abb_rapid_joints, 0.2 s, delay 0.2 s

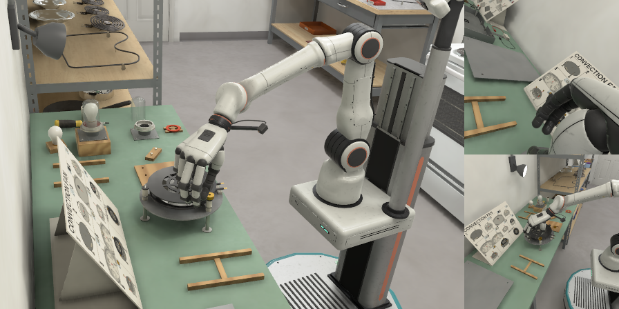R joints 7 -1 118 46 40 -88, 623 67 140, 19 13 -97, 84 50 23, 31, tips 21 43 175, 34 95 178, 9 95 178, -14 57 94, -30 56 85. Torso joints 385. Base. Camera 1146 1112 919, -44 -76 -48, -88 47 8
MoveAbsJ [7.1,-1.4,117.5,46.5,40.4,-88.0], vmax, fine, tool0;
g_MoveTo 31.0;
Set_thumb [21.1,42.6,175.4];
Set_index [34.2,94.6,177.9];
Set_middle [8.8,95.3,177.8];
Set_ring [-14.0,56.7,93.8];
Set_little [-30.2,55.8,85.0];
Set_torso [384.6];
Set_base [0.0,0.0,0.0];

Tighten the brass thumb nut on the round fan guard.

MoveAbsJ [7.8,-1.1,117.3,46.4,41.4,-89.3], vmax, fine, tool0;
g_MoveTo 41.2;
Set_thumb [19.6,32.9,177.3];
Set_middle [8.7,94.7,177.9];
Set_ring [-14.0,56.7,93.9];
Set_little [-29.9,56.1,84.3];
Set_base [-0.2,0.1,0.0];
